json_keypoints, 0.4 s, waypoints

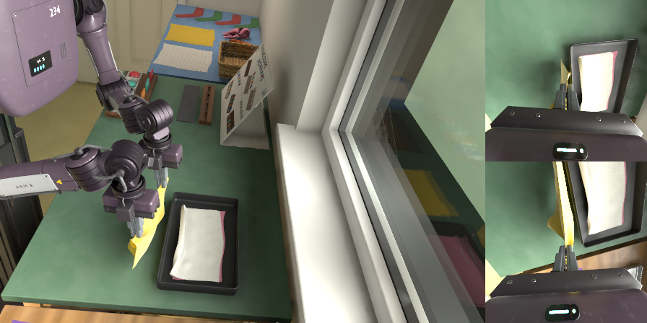R 412 -144 137, 11 1 -99, 99 9 11, 2. L 397 33 137, 11 0 -99, 99 9 11, 2. Base. Camera 693 -688 846, -10 78 -61, 96 25 16
{"right": {"points": [399.1, -145.7, 255.9, 401.4, -145.4, 135.4, 423.1, -143.5, 137.8]}, "left": {"points": [383.9, 33.0, 256.4, 407.6, 34.3, 138.2, 385.9, 32.4, 135.9]}, "base": [0.0, 0.0, 0.000]}

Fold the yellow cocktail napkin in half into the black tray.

{"right": {"points": [406.3, -144.3, 245.1, 408.1, -144.3, 124.7, 427.9, -142.5, 126.7]}, "left": {"points": [391.4, 34.9, 245.5, 411.9, 36.5, 126.9, 392.0, 34.8, 125.1]}}
